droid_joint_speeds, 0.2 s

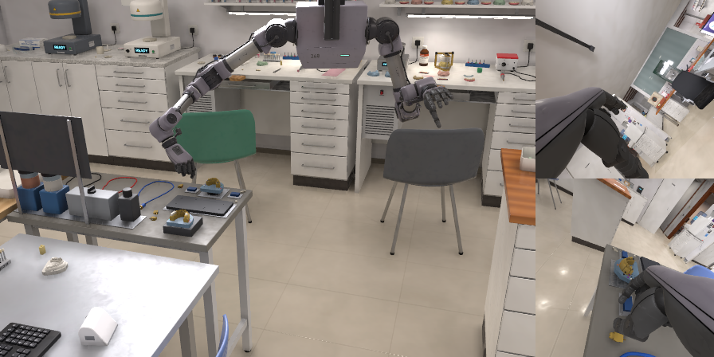R joints -7 59 65 101 -71 -85, 304 -597 51, -12 3 -99, 61 79 -5, 13, tips 15 27 124, 22 67 126, 5 43 74, -11 40 66, -27 37 59. L joints 0 18 125 0 -35 0, 559 338 376, 80 19 -57, -60 25 -76, 96, tips 15 12 123, 26 -105 124, 5 -106 125, -16 -106 122, -40 -102 103. Torso joints 719. Base. Camera 2393 -123 958, -91 -6 -40, -5 100 -3

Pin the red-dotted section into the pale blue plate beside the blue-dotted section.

[0.16, -0.06, -0.52, 0.23, 0.23, -0.46, 0.87, 0.000, 0.000, 0.000, 0.000, 0.000, 0.000, 0.000, 0.000, 0.000, 0.000, 0.000, 0.000, 0.000, 0.000, 0.000, 0.00, 0.00, 0.00, 0.00, 0.00, 0.00, 0.00, 0.000, 0.000, 0.000, 0.000, 0.000, 0.000, 0.000, 0.000, 0.000, 0.000, 0.000, 0.000, 0.000, 0.000, 0.000, 0.000, 0.000, 0.000, 0.00]
